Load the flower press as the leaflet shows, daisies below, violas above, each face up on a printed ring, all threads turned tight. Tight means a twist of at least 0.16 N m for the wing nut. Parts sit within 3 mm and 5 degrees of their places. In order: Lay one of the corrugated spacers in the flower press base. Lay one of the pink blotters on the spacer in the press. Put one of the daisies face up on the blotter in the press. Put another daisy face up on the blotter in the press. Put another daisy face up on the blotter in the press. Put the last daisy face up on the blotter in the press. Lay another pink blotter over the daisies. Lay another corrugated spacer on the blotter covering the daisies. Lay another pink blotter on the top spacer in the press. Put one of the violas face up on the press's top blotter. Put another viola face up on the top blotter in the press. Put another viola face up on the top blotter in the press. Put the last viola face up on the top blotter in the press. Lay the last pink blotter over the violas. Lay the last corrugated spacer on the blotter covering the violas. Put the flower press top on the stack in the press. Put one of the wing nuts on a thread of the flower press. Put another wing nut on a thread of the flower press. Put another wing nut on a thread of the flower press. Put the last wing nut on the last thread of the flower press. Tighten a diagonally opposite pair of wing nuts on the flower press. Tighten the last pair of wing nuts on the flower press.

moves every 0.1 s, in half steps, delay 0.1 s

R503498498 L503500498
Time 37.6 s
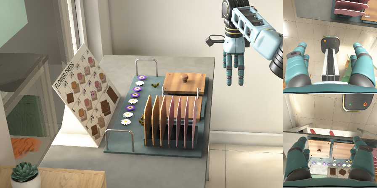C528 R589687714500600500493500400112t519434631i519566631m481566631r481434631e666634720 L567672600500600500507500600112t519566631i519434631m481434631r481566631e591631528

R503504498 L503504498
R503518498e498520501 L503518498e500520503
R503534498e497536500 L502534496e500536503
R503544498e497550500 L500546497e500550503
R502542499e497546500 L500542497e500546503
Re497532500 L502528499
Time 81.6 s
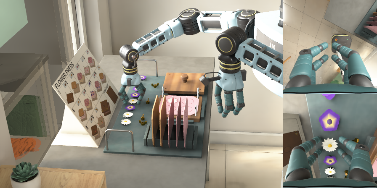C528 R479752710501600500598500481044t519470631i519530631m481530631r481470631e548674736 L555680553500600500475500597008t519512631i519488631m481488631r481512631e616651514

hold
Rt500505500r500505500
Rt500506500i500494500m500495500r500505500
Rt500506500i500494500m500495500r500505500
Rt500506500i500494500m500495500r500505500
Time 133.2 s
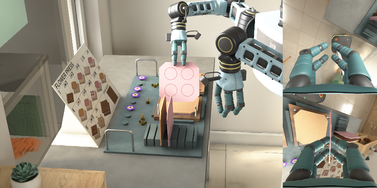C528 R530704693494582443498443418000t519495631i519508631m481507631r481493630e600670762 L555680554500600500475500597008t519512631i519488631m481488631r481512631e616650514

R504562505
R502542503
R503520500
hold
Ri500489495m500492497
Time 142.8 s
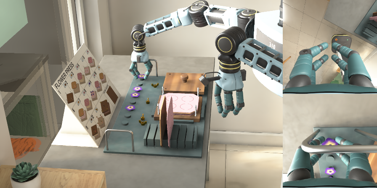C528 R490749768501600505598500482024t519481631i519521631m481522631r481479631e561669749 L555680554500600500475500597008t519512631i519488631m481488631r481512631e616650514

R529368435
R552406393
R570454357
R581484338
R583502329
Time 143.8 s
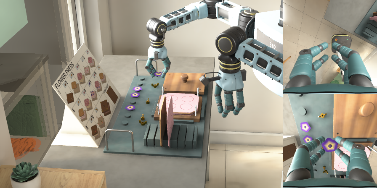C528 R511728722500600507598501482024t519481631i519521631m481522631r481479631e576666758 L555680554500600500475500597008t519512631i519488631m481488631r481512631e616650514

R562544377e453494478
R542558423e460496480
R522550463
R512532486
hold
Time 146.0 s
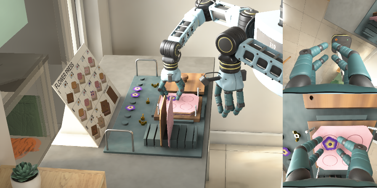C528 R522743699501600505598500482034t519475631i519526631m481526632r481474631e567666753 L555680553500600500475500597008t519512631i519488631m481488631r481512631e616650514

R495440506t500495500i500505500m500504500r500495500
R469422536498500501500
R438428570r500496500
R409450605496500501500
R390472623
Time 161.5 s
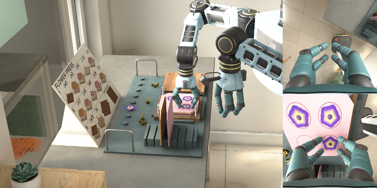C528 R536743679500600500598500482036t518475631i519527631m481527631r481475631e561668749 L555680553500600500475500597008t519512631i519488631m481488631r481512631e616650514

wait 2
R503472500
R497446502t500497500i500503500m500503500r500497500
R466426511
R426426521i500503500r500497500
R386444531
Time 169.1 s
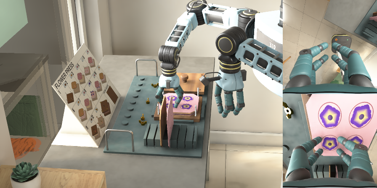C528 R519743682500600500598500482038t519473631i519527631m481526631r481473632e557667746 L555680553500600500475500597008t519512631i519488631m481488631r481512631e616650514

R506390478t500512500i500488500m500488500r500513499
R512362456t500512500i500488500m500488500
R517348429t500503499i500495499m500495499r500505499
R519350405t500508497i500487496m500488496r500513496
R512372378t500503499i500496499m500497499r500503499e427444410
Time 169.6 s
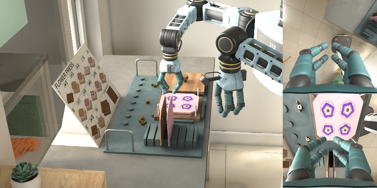C528 R520721675499600500598501482016t519483631i519516631m481516631r481484630e556663745 L555680554500600500475500597008t519512631i519488631m481488631r481512631e616650514

R503402355t500509498i500488496m500489496r500510496e417446384
R491444336t500511496i500484493m500484493r500514493e415454359
R482478331t500499501i500500501m500500501r500500501
R479502343t500494503i500508504m500507504r500493504
R481510366
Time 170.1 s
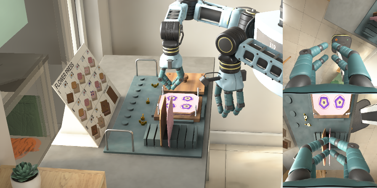C528 R519706647500600501598500482000t519491629i519506628m481507628r481492628e541653723 L555680553500600500475500597008t519512631i519488631m481488631r481512631e616650514

R488508411t500497501i500506502
Rm500503501r500498501
R499502483
Rm500501500
hold
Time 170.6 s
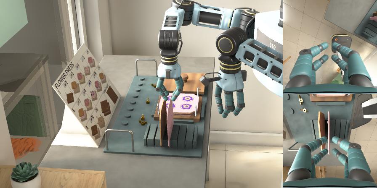C528 R517708632500600501598500482011t519486631i519513631m481513631r481487631e535653707 L555680553500600500475500597008t519512631i519488631m481488631r481512631e616650514

hold
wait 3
R501498504
hold
hold
hold
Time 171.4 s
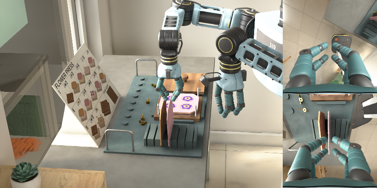C528 R517708632500600500598500482011t519486631i519513631m481513631r481487631e535653707 L555680553500600500475500597008t519512631i519488631m481488631r481512631e616650514

R500514503
R498530504
R495542504
R495544504
R497536502
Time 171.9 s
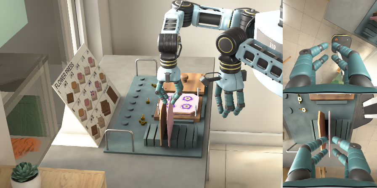C528 R516712633500600500598500482011t519486631i519513631m481514631r481487631e535655707 L555680553500600500475500597008t519512631i519488631m481488631r481512631e616650514

R500524503
R502514503
hold
hold
R500500503t500504500i500495500m500495500r500505500
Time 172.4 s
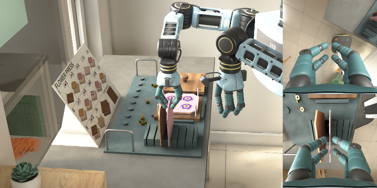C528 R516716633500600500598500482011t519486631i519513631m481514631r481487631e535657707 L555680553500600500475500597008t519512631i519488631m481488631r481512631e616650514

hold
Rt500504500i500495500m500495500r500505500
Rt500504500i500495500m500495500r500505500
Rt500504500i500499500m500499500r500505500
Rt500504501
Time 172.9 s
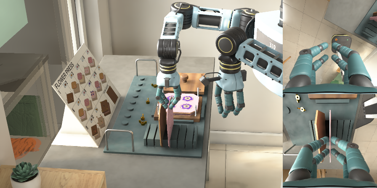C528 R516716633500600500598500482001t519492631i519509632m481509632r481492631e535657707 L555680553500600500475500597008t519512631i519488631m481488631r481512631e616650514

Rt500501499i500496498m500496498r500503498
Rt500503498i500489496m500489496r500507496
Rt500504497i500487494m500487494r500509495
Ri500489495
Rm500490496
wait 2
R502464506
R503428510
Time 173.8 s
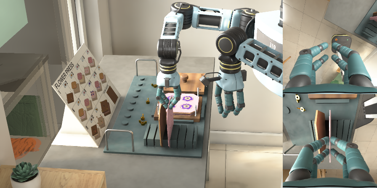C528 R516716633500600500598500482000t519493630i519507631m481507631r481494631e535657707 L555680553500600500475500597008t519512631i519488631m481488631r481512631e616650514

R507384525
R512366546
R521384590
R526420633
R531460667
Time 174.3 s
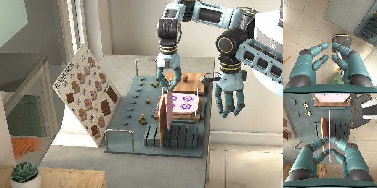C528 R517697639499600500598501482000t519493630i519507631m481507631r481493631e537650713 L555680553500600500475500597008t519512631i519488631m481488631r481512631e616650514

R534484680500504497500e581518650
R536498676494518492500e596532646
R535506659488538487500e606540633
R530514625478558481500e602544608
R525518592473572478500e593540583
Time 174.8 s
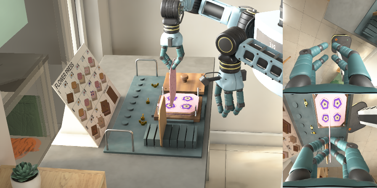C528 R522693671501600496597498475000t519493630i519507631m481507631r481493631e553653741 L555680553500600500475500597008t519512631i519488631m481488631r481512631e616650514

R518520564469580476500
R516522548468584474500
R514520542468584474500i500491497
R515520539468584474500
R515520539466584475500
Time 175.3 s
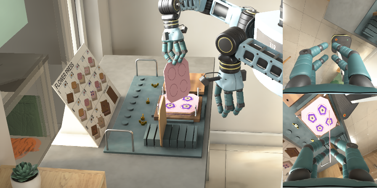C528 R526697684508596473570475433000t519493630i519507631m481507631r481493631e571661755 L555680553500600500475500597008t519512631i519488631m481488631r481512631e616650514

R516520538466584475500
R516520538466586475500
R516522538467584477500e607530519
R517534535469580479500e611530514
R516548531473572481500e603528507
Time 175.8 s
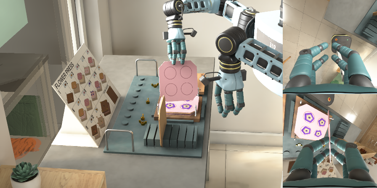C528 R529700691500586449519450415000t519493630i519507631m481507631r481494631e591667762 L555680554500600500475500597008t519512631i519488631m481488631r481512631e616650514

R511566522479552486500
R507574512
R504562505495512496500
R502542503
R503520500
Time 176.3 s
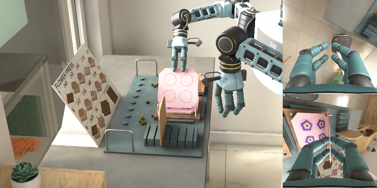C528 R530712695489579440486439422000t519493630i519507631m481507631r481494631e604670762 L555680554500600500475500597008t519512631i519488631m481488631r481512631e616650514

hold
hold
hold
hold
hold
hold
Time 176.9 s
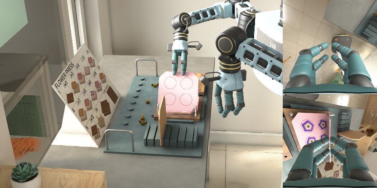C528 R530715695489579440486439422000t519493630i519507631m481507631r481494631e605670762 L555680553500600500475500597008t519512631i519488631m481488631r481512631e616650514

hold
R503498498
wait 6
Rt500503499i500496498m500495498r500505498
Rt500501500i500499500m500499500r500501500
Rt500498500i500502500m500502500r500498500
Rt500496500i500504500m500504500r500496500
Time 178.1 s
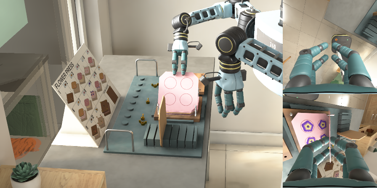C528 R530715695489579440486439422000t519493631i519507632m481508632r481493631e605670762 L555680553500600500475500597008t519512631i519488631m481488631r481512631e616650514

Rt500490500i500511499m500510499r500490499
Rt500491500r500490499
Ri500507500r500493500
Rt500498500m500503500
R503508508
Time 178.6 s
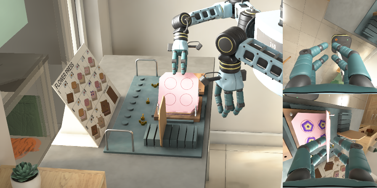C528 R530715695489579440486439422018t519483631i519517631m481517631r481483631e605670762 L555680553500600500475500597008t519512631i519488631m481488631r481512631e616650514

R506522521
R507538532
R509548541
R510554543e522506499
R509558541e516508498
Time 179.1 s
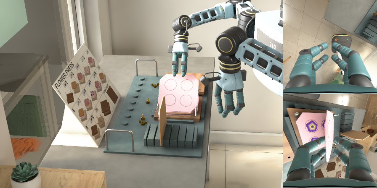C528 R531719698489579439486438422020t519482631i519518631m481518631r481482631e607670762 L555680553500600500475500597008t519512631i519488631m481488631r481512631e616650514

R509562536
R508564534
R509566528
R507568525
R507558525
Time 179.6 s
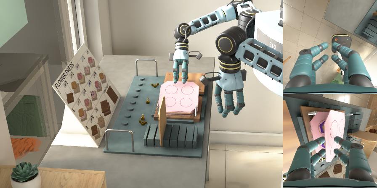C528 R532731706489579439486438423020t519482631i519518631m481518631r481482631e609670762 L555680554500600500475500597008t519512631i519488631m481488631r481512631e616650514

R507542530e504508499
R508528527e507506500
R505520516
R504518502
R501510492
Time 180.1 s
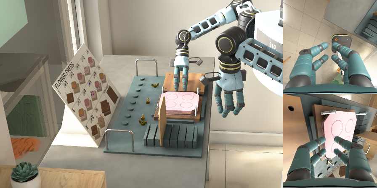C528 R533740711489579439486438423020t519482631i519518631m481518631r481482631e609671762 L555680554500600500475500597008t519512631i519488631m481488631r481512631e616650514

R499504488
R499500486
hold
R501498492
hold
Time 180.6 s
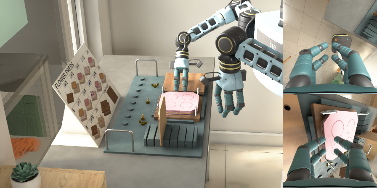C528 R533742709489579440486439422020t519482631i519518631m481518631r481482631e608671762 L555680554500600500475500597008t519512631i519488631m481488631r481512631e616650514

hold
hold
hold
R502470506
R502440506501496502500t500504500i500496499m500496500r500504500
R496416488510476507500t500505498i500490496m500491497r500509497e494500499
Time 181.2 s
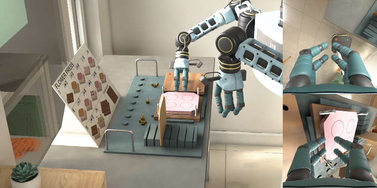C528 R533741708489579440486439422020t519482631i519518631m481518631r481482631e608671762 L555680554500600500475500597008t519512631i519488631m481488631r481512631e616650514

R488408461518452514500t500503500i500496500m500496500r500504500
R479416436526432518500t500504499i500492498m500493498r500507498
R472430421531422521500t500500501i500502501m500501501r500499501
R469440413533418523500t500504499i500493498m500493498r500507498
R469444410533418523500t500499501i500503501m500503501r500497501
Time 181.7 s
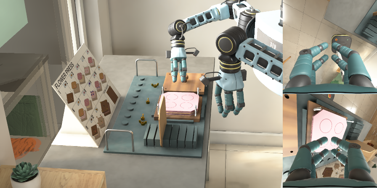C528 R530725702499585448515449416006t519488630i519510630m481511630r481489630e599669762 L555680553500600500475500597008t519512631i519488631m481488631r481512631e616650514

R473444408533416523500
R474446409533416523500
R474446409533416523500
R473448408533418523500
R473448402533418523500e372450411
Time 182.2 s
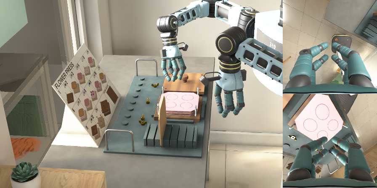C528 R524715685509595471566473430010t519487631i519513631m481513631r481487631e572664756 L555680554500600500475500597008t519512631i519488631m481488631r481512631e616650514

R470450395533420523500
R467456374530424523500
R464466354526434521500
R461486336516454515500
R462502331
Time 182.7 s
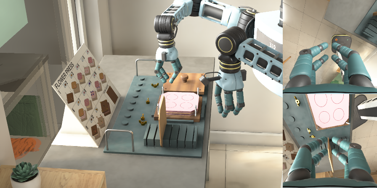C528 R517706664503600496596496471010t519487631i519513631m481513631r481487631e548654735 L555680553500600500475500597008t519512631i519488631m481488631r481512631e616650514

R467512344
R475512371
R484510416
R493506458
hold
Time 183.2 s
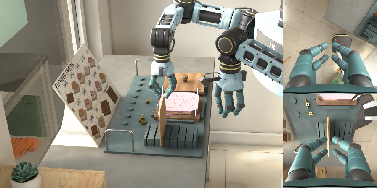C528 R510707636500600501598500482010t519487631i519513631m481513631r481487631e536652708 L555680553500600500475500597008t519512631i519488631m481488631r481512631e616650514

hold
R501500502
hold
hold
hold
hold
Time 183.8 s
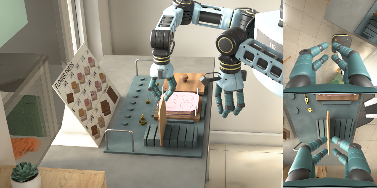C528 R510708634500600500598500482010t519487631i519513631m481513631r481487631e535652706 L555680553500600500475500597008t519512631i519488631m481488631r481512631e616650514

R501500504
hold
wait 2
R500514503
R495528504
R494540505
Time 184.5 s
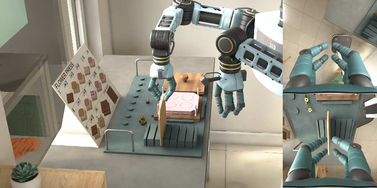C528 R510709634500600500598500482010t519487631i519513631m481513631r481487631e535652706 L555680553500600500475500597008t519512631i519488631m481488631r481512631e616650514

R492542506
R495534504500500500500
R497524502
hold
R501506502
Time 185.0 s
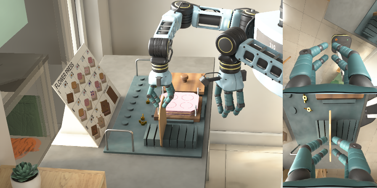C528 R508716634500600500598500482010t519487631i519513631m481513631r481487631e535655706 L555680553500600500475500597008t519512631i519488631m481488631r481512631e616650514

hold
Rt500505500i500496500m500496500r500504500
hold
Rt500505500m500496500r500504500
Rt500505500i500496500m500496500r500504500
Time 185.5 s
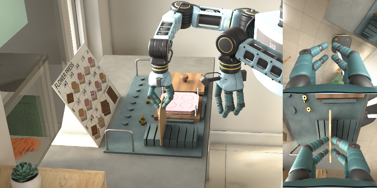C528 R508716634500600500598500482003t519491631i519510631m481511631r481489631e535656706 L555680553500600500475500597008t519512631i519488631m481488631r481512631e616650514

Rt500505500i500501500m500496500r500504500
Rt500499500i500501500m500501500r500504500
Rt500502499i500498499m500498499r500501500
Rt500505498i500492497m500492497r500504498
Rt500508496i500488495m500488495r500509495
Ri500490496
Rt500507497m500490496
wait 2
R502466506
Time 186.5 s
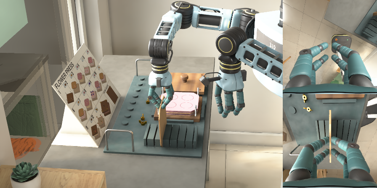C528 R508716634500600500598500482000t519494631i519509631m481509631r481493630e535656706 L555680553500600500475500597008t519512631i519488631m481488631r481512631e616650514

R504430512
R507384525e512450516
R511364544e520442533
R518382587
R526420631
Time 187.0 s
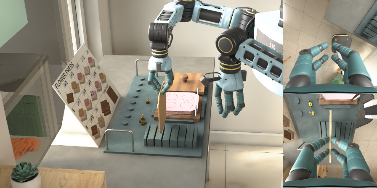C528 R509700638499600500598501481000t519494631i519509631m481509631r481493630e536650709 L555680553500600500475500597008t519512631i519488631m481488631r481512631e616650514

R532458664
R534482680500502497500
R537498675495516494500
R539508661489534488500
R538514627479556483500
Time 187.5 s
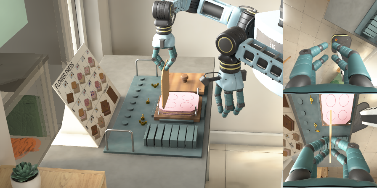C528 R515693669500600497598499478000t519494631i519509631m481509631r481493630e548650734 L555680553500600500475500597008t519512631i519488631m481488631r481512631e616650514

R536518591473570478500
R532520561469580476500
R529520545468582474500
R529520538468584474500
R529520535466584475500
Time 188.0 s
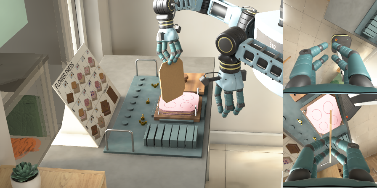C528 R521696684507597476575479438000t519494631i519509631m481509631r481493630e565659752 L555680553500600500475500597008t519512631i519488631m481488631r481512631e616650514

R529520535466584475500
R529520535466584475500
R529520535466584475500e607540529
R531522534466584475500
R529528531467580477500
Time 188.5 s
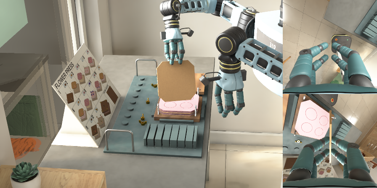C528 R526700690502588452526453416000t519494631i519509631m481509631r481493630e584666760 L555680554500600500475500597008t519512631i519488631m481488631r481512631e616650514

R528540527470574480500
R521556521478554484500e584524501
R514566512e552516498
R508558507494514495500
R504540502i500490496r500508497
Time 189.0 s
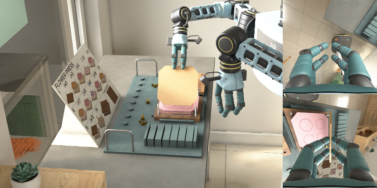C528 R530709695489579440487439422000t519494631i519509631m481509631r481493630e603672762 L555680554500600500475500597008t519512631i519488631m481488631r481512631e616650514

hold
hold
hold
hold
hold
hold
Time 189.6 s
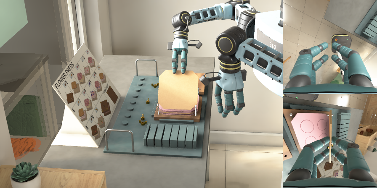C528 R530713695489579439486438423000t519494631i519509631m481509631r481493631e605672762 L555680553500600500475500597008t519512631i519488631m481488631r481512631e616650514

hold
R502500499
hold
hold
R502498499
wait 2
Rt500503499i500495498m500495498r500504498
Rt500499500i500499500m500500499r500501500
Rt500498500i500502500m500502500r500498500
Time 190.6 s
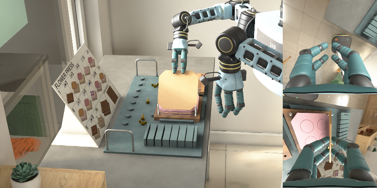C528 R530713694489579439486438423000t519494631i519510631m481509631r481493631e605672762 L555680553500600500475500597008t519512631i519488631m481488631r481512631e616650514

Rt500496500i500504500m500504500r500496500
Rt500490500i500510500m500509500r500490500
Rm500508500
Ri500504500m500505500
Rm500501500
